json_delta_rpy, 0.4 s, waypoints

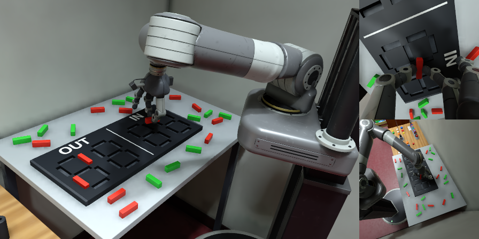R 485 -100 878, 3 -3 -100, 74 -67 5, 10, tips 0 -17 176, 30 96 176, 0 17 178, -30 101 174. Camera 154 883 1439, 20 -86 -48, -95 -28 11

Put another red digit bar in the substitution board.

{"arm": {"position": {"x": 7.3, "y": 98.3, "z": -0.3}, "rotation": {"roll": 0.4, "pitch": 0.7, "yaw": 6.7}, "grip": 0.00, "thumb": {"thumb_x": 0.0, "thumb_y": 10.8, "thumb_z": -4.0}, "index": {"index_x": 0.0, "index_y": -1.0, "index_z": 1.0}, "middle": {"middle_x": 0.0, "middle_y": -16.7, "middle_z": -7.4}, "ring": {"ring_x": 0.0, "ring_y": -4.0, "ring_z": 2.0}}}
